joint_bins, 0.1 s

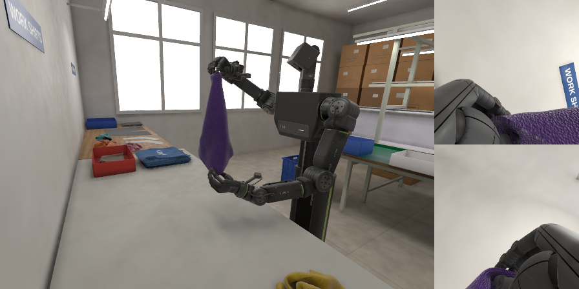R joints 133 36 -111 111 23 -36 101, 576 2 581, 69 42 -59, 50 31 81, 0, tips 13 37 102, 19 50 106, 4 49 106, -10 43 102, -23 45 92. L joints 16 2 -14 72 -13 29 131, 616 64 224, 37 -77 52, -90 -43 0, 0, tips 13 -35 103, 17 -47 105, 3 -48 104, -10 -43 102, -23 -45 92. Torso joints 792. Base. Camera 988 724 514, -49 -84 -24, -87 50 3

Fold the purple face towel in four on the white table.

128 129 128 128 128 128 128 0 128 128 128 128 128 128 128 128 128 128 128 128 128 128 128 128 127 130 127 128 129 125 0 128 128 128 128 128 128 128 128 128 128 128 128 128 128 128 128 128 128 128
